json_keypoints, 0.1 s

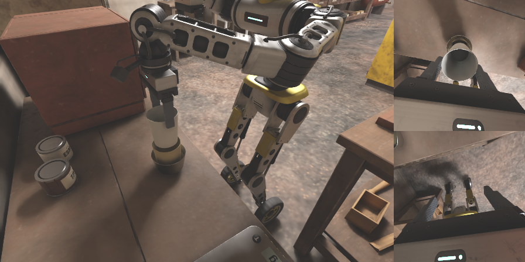R 334 -72 286, 0 0 -100, 0 -100 0, 110. L 557 188 183, 1 0 -100, 0 -100 0, 76. Camera 698 629 484, -37 -69 -62, -87 49 -3
{"right": {"points": [333.7, -72.2, 406.2, 333.8, -7.2, 286.2, 333.7, -137.2, 286.2]}, "left": {"points": [556.0, 187.6, 303.3, 556.9, 139.6, 183.3, 557.0, 235.9, 183.4]}}

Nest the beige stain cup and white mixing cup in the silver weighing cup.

{"right": {"points": [333.8, -72.0, 406.1, 333.9, -7.0, 286.0, 333.8, -137.0, 286.1]}, "left": {"points": [556.3, 187.5, 278.3, 557.0, 141.2, 158.2, 557.0, 234.3, 158.4]}}
